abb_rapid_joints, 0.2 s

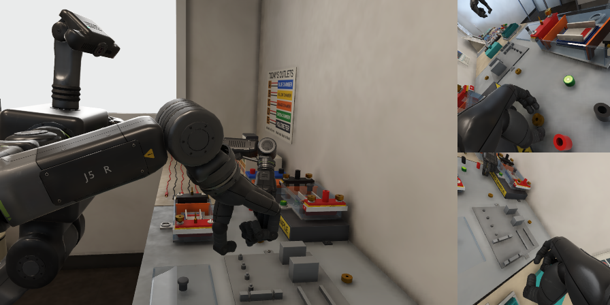R joints 99 93 -75 108 104 -70 -14, 415 -428 193, 0 0 -100, 87 50 0, 10, tips 18 29 106, 18 65 108, 6 44 74, -10 40 66, -21 39 60. L joints 82 28 -72 46 110 -89 -89, 586 190 23, 0 0 -100, 27 96 0, 34, tips 15 -22 125, 24 -71 126, 7 -71 126, -10 -40 66, -22 -39 59. Torso joints 220. Base. Camera 326 -903 442, 13 97 -19, 99 -13 3
T_ROB_R: MoveAbsJ [99.3,92.6,-75.5,107.5,104.3,-70.5,-14.4], vmax, fine, tool0;
T_ROB_R: g_MoveTo 10.5;
T_ROB_R: Set_thumb [17.9,28.8,106.0];
T_ROB_R: Set_index [17.5,64.8,107.7];
T_ROB_R: Set_middle [6.1,43.7,73.9];
T_ROB_R: Set_ring [-9.8,40.0,65.8];
T_ROB_R: Set_little [-21.4,39.4,59.8];
T_ROB_L: MoveAbsJ [82.2,27.5,-72.1,46.4,110.2,-88.8,-89.3], vmax, fine, tool0;
T_ROB_L: g_MoveTo 33.6;
T_ROB_L: Set_thumb [15.1,-22.3,124.7];
T_ROB_L: Set_index [24.0,-71.2,125.7];
T_ROB_L: Set_middle [6.6,-70.6,125.6];
T_ROB_L: Set_ring [-9.7,-40.1,65.8];
T_ROB_L: Set_little [-21.7,-38.9,59.3];
Set_torso [220.4];
Set_base [0.0,0.0,0.0];

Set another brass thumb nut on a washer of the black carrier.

T_ROB_R: g_MoveTo 10.4;
T_ROB_R: Set_thumb [17.9,28.2,106.8];
T_ROB_R: Set_index [17.5,64.2,107.6];
T_ROB_R: Set_middle [6.5,43.9,74.5];
T_ROB_R: Set_ring [-9.8,40.2,65.8];
T_ROB_R: Set_little [-20.9,39.4,59.1];
T_ROB_L: MoveAbsJ [81.6,27.4,-72.0,46.0,110.0,-88.5,-90.0], vmax, fine, tool0;
T_ROB_L: g_MoveTo 18.3;
T_ROB_L: Set_thumb [15.1,-29.3,124.7];
T_ROB_L: Set_index [24.0,-64.2,125.7];
T_ROB_L: Set_middle [6.6,-65.6,125.6];
T_ROB_L: Set_ring [-9.7,-40.0,65.0];
T_ROB_L: Set_little [-21.6,-38.9,59.3];
Set_base [-0.1,0.2,0.0];
